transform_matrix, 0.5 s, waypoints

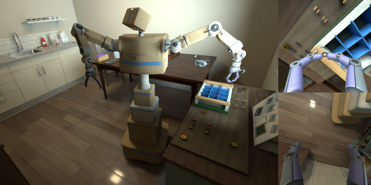R 295 -367 148, 0 0 -100, 0 100 0, 126, tips 0 -74 146, 0 74 147. L -7 744 137, 0 -1 -100, 56 -83 1, 9, tips 0 13 130, 0 -12 131. Base. Camera 1263 374 713, -82 -28 -49, -29 96 -6
right matrix: -1.000 0.000 -0.002 0.295 0.000 1.000 0.001 -0.367 0.002 0.001 -1.000 0.148; gripper: 0.126; thumb: 0.000 -0.074 0.146; index: 0.000 0.074 0.147
left matrix: 0.828 0.561 0.003 -0.007 0.561 -0.828 -0.007 0.744 -0.001 0.007 -1.000 0.137; gripper: 0.009; thumb: 0.000 0.013 0.130; index: 0.000 -0.012 0.131
base: 0.000 0.000 0.000

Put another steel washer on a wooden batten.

right matrix: -1.000 0.001 -0.002 0.295 0.001 1.000 -0.001 -0.367 0.002 -0.001 -1.000 0.148
left matrix: 0.822 0.570 0.001 -0.035 0.570 -0.822 -0.005 0.767 -0.002 0.004 -1.000 0.114; gripper: 0.000; thumb: 0.000 0.011 0.128; index: 0.000 -0.008 0.128
